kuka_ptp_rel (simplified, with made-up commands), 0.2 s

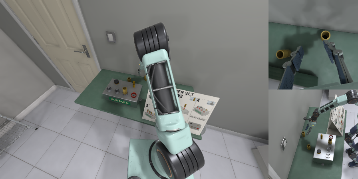R joints -25 44 -27 89 40 30 149, 694 81 139, 41 7 -91, 16 -99 0, 60. Torso joints 372. Camera -3 138 704, 65 3 -76, 4 -100 0

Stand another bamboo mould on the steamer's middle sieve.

PTP_REL {A1 2.57, A2 4.81, A3 -0.80, A4 -5.68, A5 1.19, A6 0.73, A7 2.07}
